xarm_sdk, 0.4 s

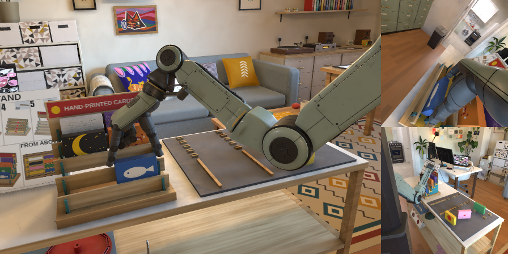R 670 -219 133, 2 -2 -100, 90 43 1, 78, tips 19 -11 148, 19 119 150, 8 54 76, -14 51 67. Base. Camera 463 467 469, 8 -93 -35, -100 -7 -4
arm.set_servo_cartesian([669.7, -218.6, 132.8, 179.6, 1.6, 115.6])
arm.set_gripper_position(579)
arm.move_thumb(19.0, -10.8, 148.1)
arm.move_index(19.0, 119.4, 150.1)
arm.move_middle(8.1, 54.2, 75.7)
arm.move_ring(-13.5, 51.4, 67.3)
base.move(0.0, 0.0, 0.0)

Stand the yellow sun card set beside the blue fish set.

arm.set_servo_cartesian([669.8, -218.9, 166.4, 179.6, 1.6, 115.5])
arm.set_gripper_position(604)
arm.move_thumb(18.9, -12.7, 147.1)
arm.move_index(19.0, 124.2, 148.1)
arm.move_middle(8.1, 53.2, 82.7)
arm.move_ring(-13.5, 49.4, 73.3)
base.move(-0.2, 0.0, 0.0)
